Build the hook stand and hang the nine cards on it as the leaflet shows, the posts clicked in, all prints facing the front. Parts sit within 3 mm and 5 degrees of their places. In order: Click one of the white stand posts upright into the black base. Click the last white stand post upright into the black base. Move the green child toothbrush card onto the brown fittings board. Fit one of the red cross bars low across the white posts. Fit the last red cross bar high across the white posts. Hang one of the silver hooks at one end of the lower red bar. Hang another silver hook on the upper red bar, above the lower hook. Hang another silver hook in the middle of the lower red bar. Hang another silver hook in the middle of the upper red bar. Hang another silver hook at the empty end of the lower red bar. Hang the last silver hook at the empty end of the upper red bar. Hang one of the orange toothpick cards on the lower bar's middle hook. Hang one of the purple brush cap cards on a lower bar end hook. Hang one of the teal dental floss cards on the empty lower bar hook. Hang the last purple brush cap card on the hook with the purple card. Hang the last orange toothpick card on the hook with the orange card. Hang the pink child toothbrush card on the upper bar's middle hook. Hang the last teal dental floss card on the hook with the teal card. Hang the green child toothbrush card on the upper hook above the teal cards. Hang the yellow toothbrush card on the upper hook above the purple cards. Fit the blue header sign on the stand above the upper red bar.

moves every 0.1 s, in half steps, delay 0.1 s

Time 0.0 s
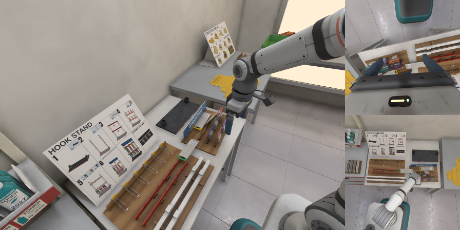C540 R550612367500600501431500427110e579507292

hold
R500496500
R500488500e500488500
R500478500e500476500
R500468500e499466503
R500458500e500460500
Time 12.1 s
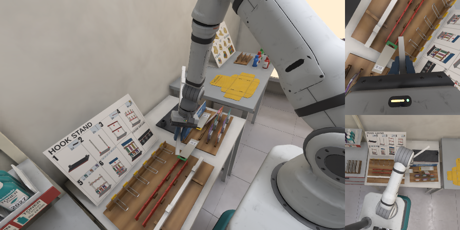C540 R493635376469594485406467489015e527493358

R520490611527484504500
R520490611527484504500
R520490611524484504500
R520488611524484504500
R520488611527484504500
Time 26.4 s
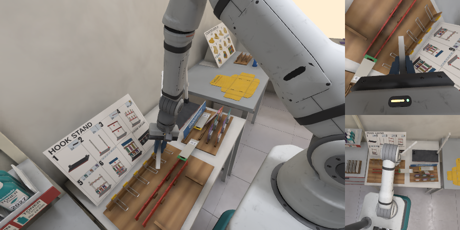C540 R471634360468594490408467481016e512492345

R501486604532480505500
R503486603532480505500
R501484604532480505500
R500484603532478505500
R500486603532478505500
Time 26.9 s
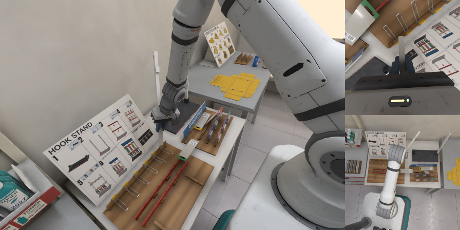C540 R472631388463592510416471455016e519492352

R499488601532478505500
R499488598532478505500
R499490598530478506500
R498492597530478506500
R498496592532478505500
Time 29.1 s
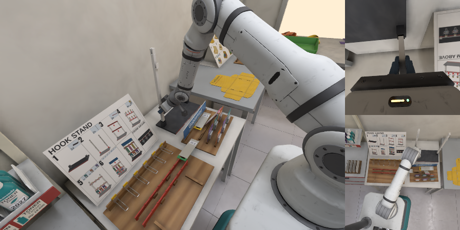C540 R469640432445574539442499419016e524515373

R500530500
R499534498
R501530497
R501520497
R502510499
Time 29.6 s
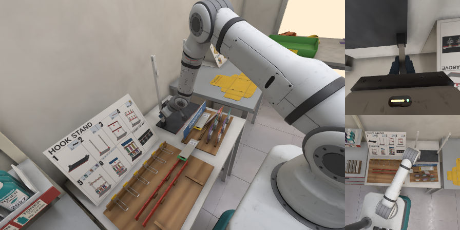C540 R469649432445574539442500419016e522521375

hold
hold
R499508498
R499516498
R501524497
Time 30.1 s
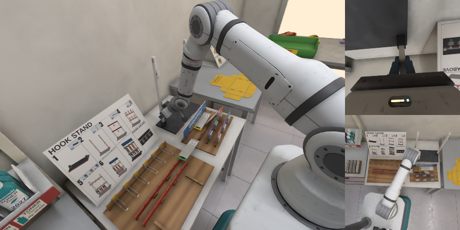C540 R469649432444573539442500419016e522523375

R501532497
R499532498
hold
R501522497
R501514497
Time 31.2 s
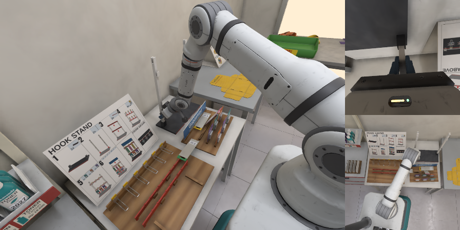C540 R469650432444573540442500419016e522523375

R502498499500500500515
hold
hold
R502500499
hold
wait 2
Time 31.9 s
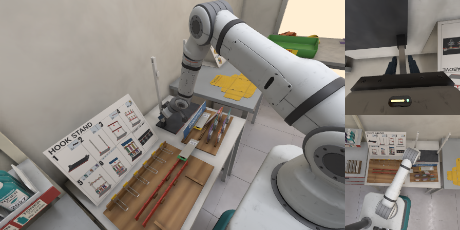C540 R469649432444573540442500419031e522523375

hold
R507492496
R512482490
R522468483
R531460478498502501530
R531462478492506503500
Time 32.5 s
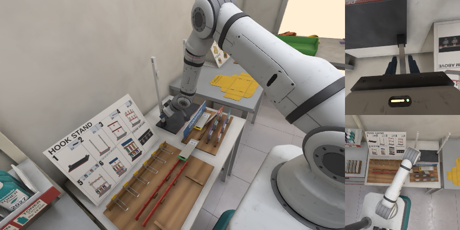C540 R473645430444573540442500419031e524519374

R524470482487508506500
R518478484482512509500
R518484484478514510500
R521486477475514509500
R521488474472516511500
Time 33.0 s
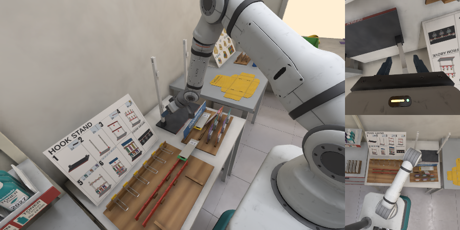C540 R479638425443575534434483426061e529510372

R524492470469518511500
R524494470468518509500
R523498469468518506500
R523500466467518505500
R523502466469520504500
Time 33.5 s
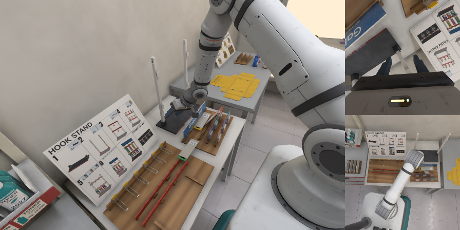C540 R485636417442578522426459447061e534505372

R525502465468520502500
R525502465467518500500
R525504465468518499500
R524506463467518497500
R524506463469518496500
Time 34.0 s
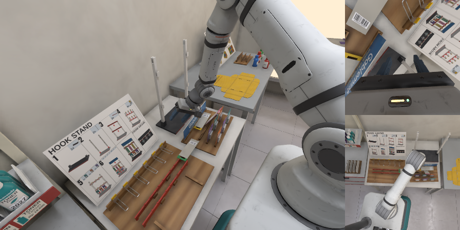C540 R492637407444582508419447475061e538503372

R522508464470520494500
R522510464470520494500
R522510464468518492500
R523512466469518489500
R520514468471520488500
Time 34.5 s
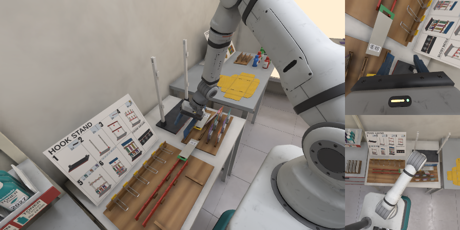C540 R498640397449586493414449505061e540503372

R518516469471520485500
R518518469472518482500
R518520472472518482500
R516524473474518481500
R514526474477518479500
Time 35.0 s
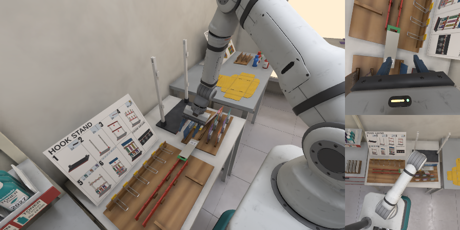C540 R503645389459589478411467532061e539505374

R511530476479518475500
R510532479481518474500
R506532484484516475500
R504528488489512479500
R503520493493508485500
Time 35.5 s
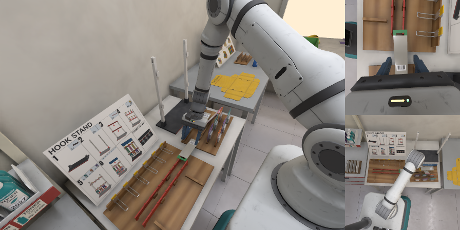C540 R506653384475591467413494549061e534512376

R502514496496506491500
hold
R500502500499500498500
hold
hold
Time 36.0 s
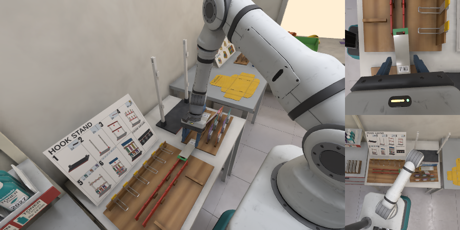C540 R506656383480592465415501552061e531515376

R499506496
R497514492
R495526489
R491534487498500501500
R492530488
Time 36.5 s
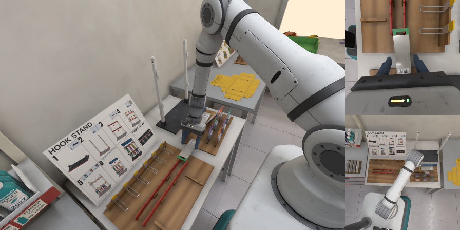C540 R505660382480591465415501552061e530517377

R495520492
R498508497
hold
hold
R500500500500500500497
R500500500500500500496
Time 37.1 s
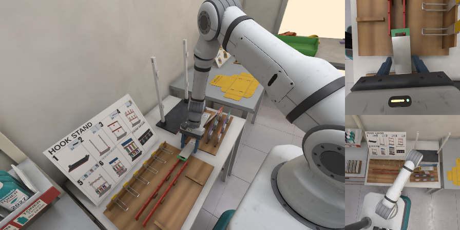C540 R504664380479591464415501552061e528522378

hold
R500500500500500500497
hold
R500500500500500500497
hold
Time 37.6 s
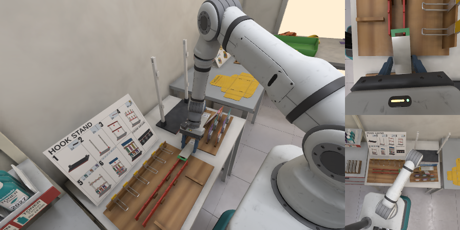C540 R504664380479591464414501552050e528522378

R502498499500500500497
hold
R500500500500500500497
hold
R500500500500500500497
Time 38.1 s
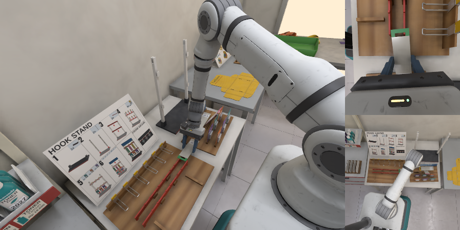C540 R504664380479591464415501552045e528522378

hold
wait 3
R500490500
R500480500
R500466500
R500458500
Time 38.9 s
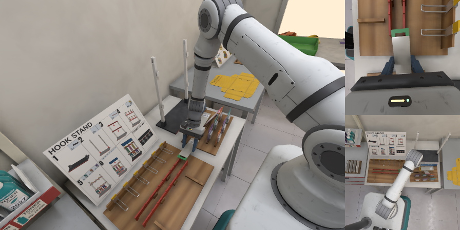C540 R504662380479591464415501552044e529520377

R501452497502492499500
R505454492504482499500
R507466478504474499500
R510480465506470498500
R513496451506466498500
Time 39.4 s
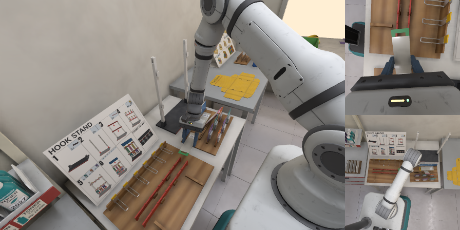C540 R505651378484592465409500542044e529509372

R517506441507464500500
R518514436507464500500
R516520437508466497500
R515526442508466497500
R514530452507466500500
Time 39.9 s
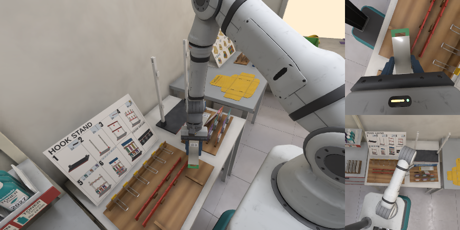C540 R509653363496595468401499511044e522507367

R511534466506470498500
R507534478506476498500
R504526488504484499500
R502516496503490501500
R502508499
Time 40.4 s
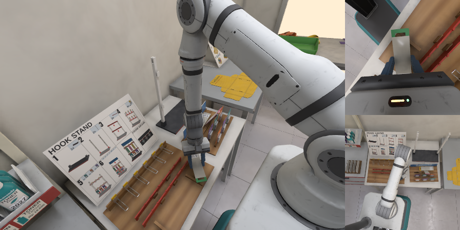C540 R512661354504596474401500486044e514512365

R500502500500498500500
hold
hold
R500504500
R500510500
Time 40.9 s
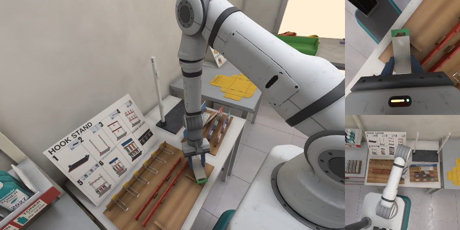C540 R512662354505597474401500483044e514513365

R500514500
R498514501
R498512501
R500510500500500500513
R500506500
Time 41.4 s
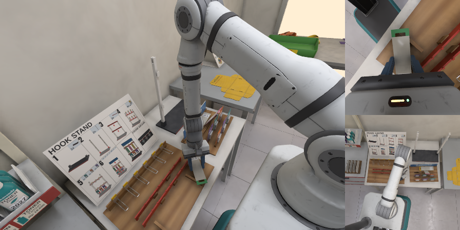C540 R512666354505597474401500483044e513517366

hold
hold
hold
hold
R499490503
R499478506500500500497
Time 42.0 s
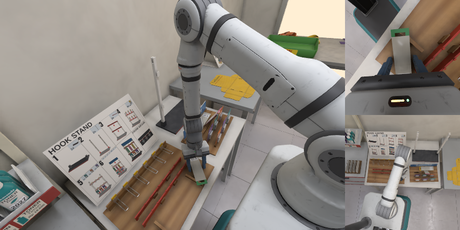C540 R512666355505597474401500483057e513517366

R500464507500498500500
R499456510500492500500
R499462506500484500497
R498472497500476500500
R493476490500470500497
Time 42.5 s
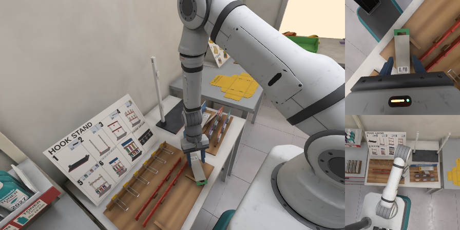C540 R512658356506597475403500477051e515509363

R488478489498466501500
R485480488498464501497
R483482485501462502500
R482484483501462502497
R481486481498464501500
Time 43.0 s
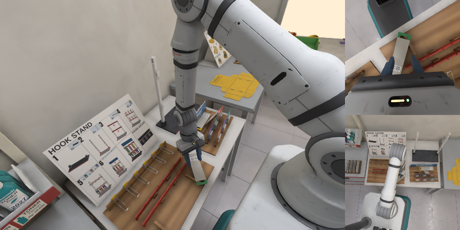C540 R508652353513597478415499448045e511504356

R481486481498464501497
R478486481501462502500
R477486479501462502497
R477488479500464500500
R478490481498464501497
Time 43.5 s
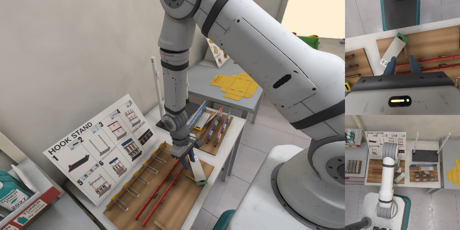C540 R503648348519597484438499421036e505500347

R475490480499464503500
R475490480501464502497
R474490479500462500500
R474492479498462501497
R475492480499464503500
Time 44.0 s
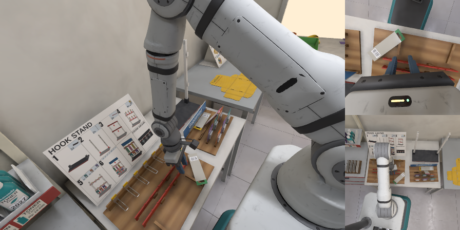C540 R496645342523597491469498405030e500498337

R476494482501464502497
R476496482501464502500
R477498484500464500500
R479498485500464500500
R480500484499464503500
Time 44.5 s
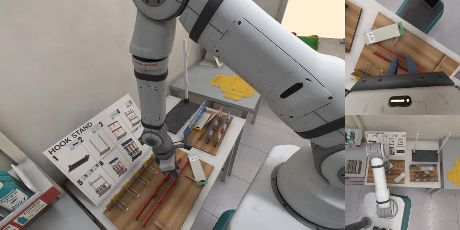C540 R490644337523597499503498400024e496497329

R480502484499462503500
R481504486501462502497
R481508489501464502500
R483510489498464501500
R486512490498464501500
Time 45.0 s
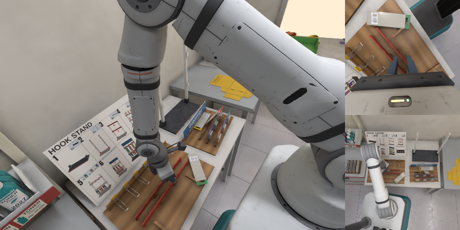C540 R484645333521598508540499408021e492498321

R486516490501462502500
R487518492501462502500
R491520494501464502500
R492522495499466503500
R495524496498468501500
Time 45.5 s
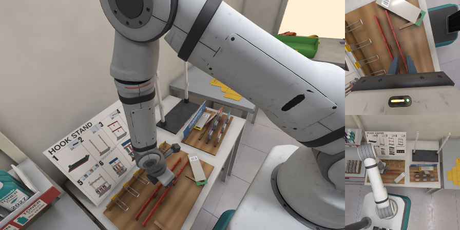C540 R481650331516598514567500426021e489502318

R494522499500472500500
R497516499501482502500
R500510500501490502500
hold
R500500500500498500500
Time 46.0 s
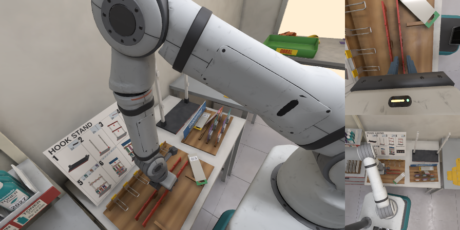C540 R480655331512598517581500441021e486506317

hold
hold
R500508500
R500520500
R500534500501500502500
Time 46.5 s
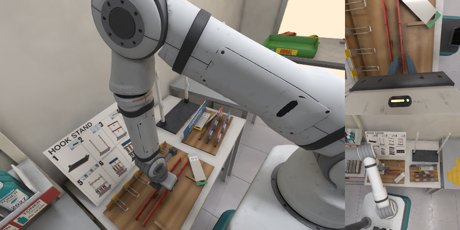C540 R480656331512598517582500442021e485506317

R500540500
R500536500
R498524501
R500512500
hold
